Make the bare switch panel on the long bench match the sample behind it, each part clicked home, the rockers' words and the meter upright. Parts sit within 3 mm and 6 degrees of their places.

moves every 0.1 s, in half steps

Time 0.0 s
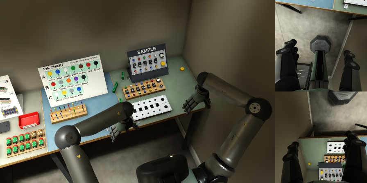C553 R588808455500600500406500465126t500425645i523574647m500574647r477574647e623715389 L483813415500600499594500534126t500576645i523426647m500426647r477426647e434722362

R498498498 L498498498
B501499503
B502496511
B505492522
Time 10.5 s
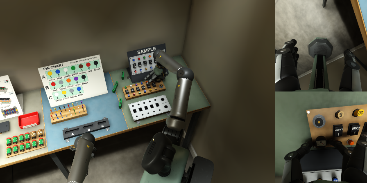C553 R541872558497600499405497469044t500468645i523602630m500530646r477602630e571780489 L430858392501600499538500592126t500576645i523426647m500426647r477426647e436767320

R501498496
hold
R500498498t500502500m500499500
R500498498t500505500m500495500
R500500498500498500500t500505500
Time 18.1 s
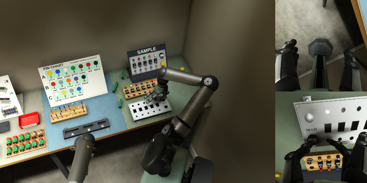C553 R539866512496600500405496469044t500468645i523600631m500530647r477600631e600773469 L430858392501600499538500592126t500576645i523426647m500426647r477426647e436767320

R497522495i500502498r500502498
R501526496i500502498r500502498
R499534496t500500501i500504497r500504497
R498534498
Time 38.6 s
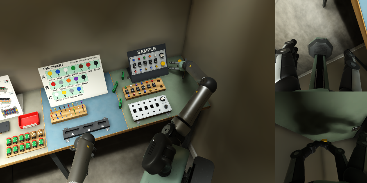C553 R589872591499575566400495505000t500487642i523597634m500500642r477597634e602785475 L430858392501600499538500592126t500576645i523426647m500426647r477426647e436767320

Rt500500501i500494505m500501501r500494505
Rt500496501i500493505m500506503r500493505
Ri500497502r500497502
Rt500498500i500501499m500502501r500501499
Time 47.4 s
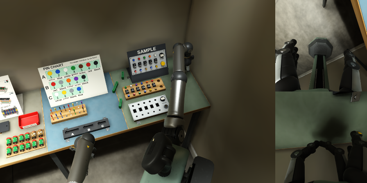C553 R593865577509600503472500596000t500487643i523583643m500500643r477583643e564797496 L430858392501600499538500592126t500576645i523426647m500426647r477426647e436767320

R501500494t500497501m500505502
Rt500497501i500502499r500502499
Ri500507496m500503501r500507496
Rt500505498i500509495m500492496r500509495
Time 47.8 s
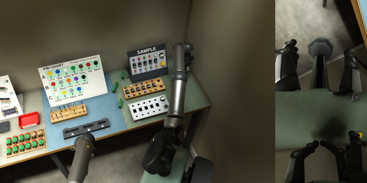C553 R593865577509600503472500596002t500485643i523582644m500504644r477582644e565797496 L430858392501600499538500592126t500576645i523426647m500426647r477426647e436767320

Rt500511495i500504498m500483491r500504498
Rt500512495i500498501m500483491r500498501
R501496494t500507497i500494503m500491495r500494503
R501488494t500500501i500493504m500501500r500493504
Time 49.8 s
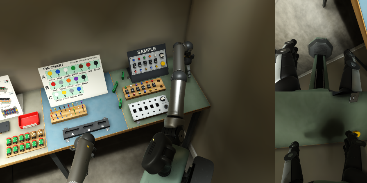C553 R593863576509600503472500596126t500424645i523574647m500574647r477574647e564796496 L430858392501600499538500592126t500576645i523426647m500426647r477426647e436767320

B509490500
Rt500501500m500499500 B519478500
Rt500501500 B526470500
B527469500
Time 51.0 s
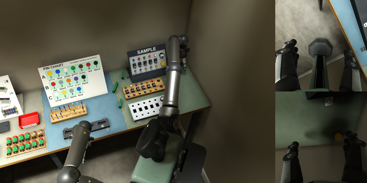C553 R587863594510600503472500596126t500425645i523574647m500573647r477574647e558796514 L424859410501600499538500592126t500576645i523426647m500426647r477426647e430767338

hold
hold
hold
R502516509
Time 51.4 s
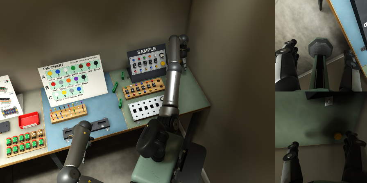C553 R587862594509600503472500596126t500425645i523574647m500573647r477574647e558795514 L424858410501600500538500592126t500576645i523426647m500426647r477426647e430767338

R505534522500500502500
R509552525
R507558522
R506550512
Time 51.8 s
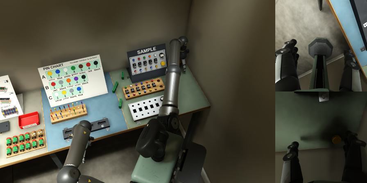C553 R588873600509600502472501596126t500425645i523574647m500573647r477574647e558805516 L424858410501600499538500592126t500576645i523426647m500426647r477426647e430767338

R502534502
R500516498
R501502496
hold
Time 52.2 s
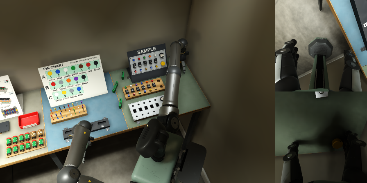C553 R588878600509600503472500596126t500425645i523574647m500573647r477574647e559807516 L424858410501600499538500592126t500576645i523426647m500426647r477426647e430767338

hold
R503498488
R505498479
R507496469502502502500
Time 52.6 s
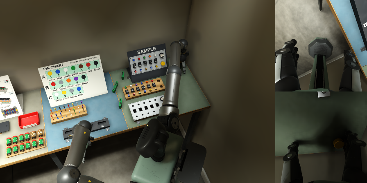C553 R589878599508600503472500596126t500425645i523574647m500573647r477574647e560805516 L424858410501600499538500592126t500576645i523426647m500426647r477426647e430767338

R507496461500504502500
R506496454500506500500
R506496456500506500500e528492492
R504498456498506500500
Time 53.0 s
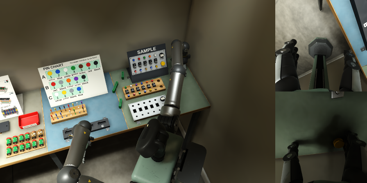C553 R590877591507600503475499597126t500425645i523574647m500574647r477574647e566801514 L424858410501600499538500592126t500576645i523426647m500426647r477426647e430767338

R505500460498506500500
R501498467498504500500e538496488
R498496471e538490486
R498494473500504500500e541484483
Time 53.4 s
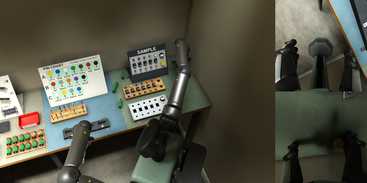C553 R590878585508600502478500598126t500425645i523574647m500574647r477574647e574800511 L424858410501600499538500592126t500576645i523426647m500426647r477426647e430767338

R500498471e543488481
R500500463500506502500e551484473
R498498454500508502500e555476467
R498498446500508500500e556470459
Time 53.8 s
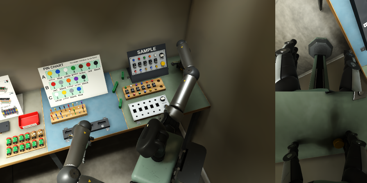C553 R589878578507600502483500599126t500425645i523574647m500574647r477574647e586796504 L424858410501600499538500592126t500576645i523426647m500426647r477426647e430767338

R494498443500508500500e548470460
R492498445500508502500e537470463
R492498447500506502500e530468466
R494498454500504502500e521470470
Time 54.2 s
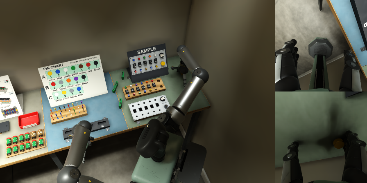C553 R588878567507600501488499599126t500425645i523574647m500574647r477574647e596789495 L424858410501600499538500592126t500576645i523426647m500426647r477426647e430767338

R497500460e512470476
R497498469e504474482
R497498477e501478488
R497492487
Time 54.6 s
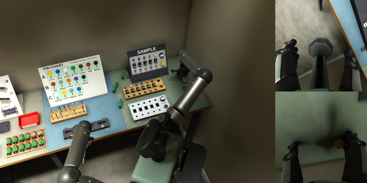C553 R587878560507600501489500599126t500425645i523574647m500574647r477574647e598783490 L424858410501600499538500592126t500576645i523426647m500426647r477426647e430767338

R498480498
R499466504e481476502
R502454502e476464499
R500454498
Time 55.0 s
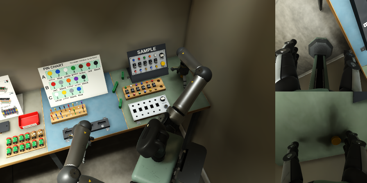C553 R587872561506600501489500599126t500425645i523574647m500574647r477574647e596777489 L424858410501600499538500592126t500576645i523426647m500426647r477426647e430767338

R501462496
R501478496
R502490498
hold
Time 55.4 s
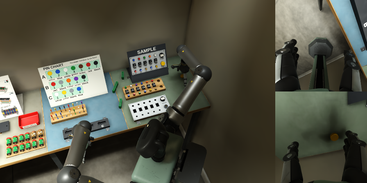C553 R587867561506600501489500599126t500425645i523574647m500574647r477574647e595775488 L424858410501600499538500592126t500576645i523426647m500426647r477426647e430767338

hold
hold
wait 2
R502496498
hold
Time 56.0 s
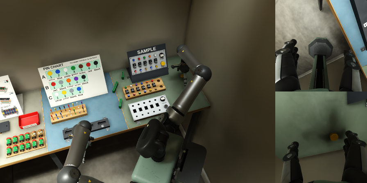C553 R587866561506600501489500599126t500425645i523574647m500574647r477574647e595775488 L424858410501600499538500592126t500576645i523426647m500426647r477426647e430767338

hold
R500498498
hold
R500496498
R500482498e487486501
R500470498e478472497
R501478496
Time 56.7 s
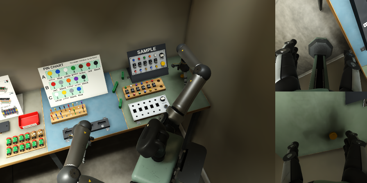C553 R587863561506600501489500599126t500425645i523574647m500574647r477574647e592772487 L424858410501600499538500592126t500576645i523426647m500426647r477426647e430767338

R501490496
hold
hold
hold
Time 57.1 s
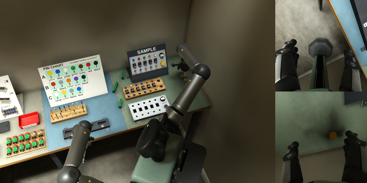C553 R587863561506600501489500599126t500425645i523574647m500574647r477574647e592771487 L424858410501600499538500592126t500576645i523426647m500426647r477426647e430767338

Ri500505498r500505498
Ri500514493r500514493
Ri500520489r500520489
Ri500519488r500519488
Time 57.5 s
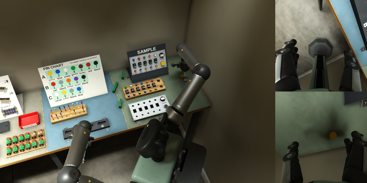C553 R587862561506600501489500599126t500425645i523589639m500574647r477589639e592771487 L424858410501600499538500592126t500576645i523426647m500426647r477426647e430767338

Ri500513491r500513491
Ri500510493r500510493
Rr500507495
Ri500504497
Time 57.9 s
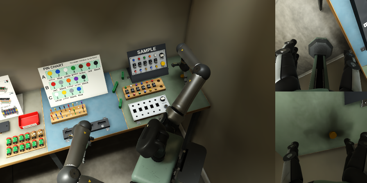C553 R587863561506600501489500599126t500424645i523602630m500574647r477603629e592771487 L424858410501600499538500592126t500576645i523426647m500426647r477426647e430767338

R500500498t500502500m500499500
R504516501t500505500m500495500
R505530505t500508500m500492500
R504522509502498502500t500510499m500490499
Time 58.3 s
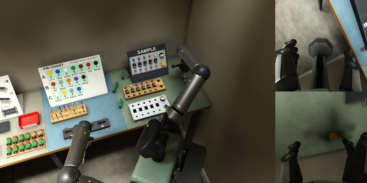C553 R587867562506600501489500599118t500431646i523603629m500566648r477602630e592773488 L424858410501600499538500592126t500576645i523426647m500426647r477426647e430767338

R502508509t500510499m500491499
R502500509t500508499m500491499
R502500509502498502500t500507500m500490500
R502502509t500506500m500490500
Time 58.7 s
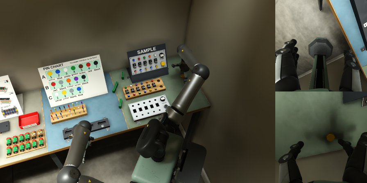C553 R588868565504600502487499599096t500441645i523603629m500554647r477601630e592775490 L424858410501600499538500592126t500576645i523426647m500426647r477426647e430767338

R502502509t500507500m500489500
R502502509502500502500t500507500m500489500
R502502509t500508500m500488500
R502500509502498502500t500508500m500488500
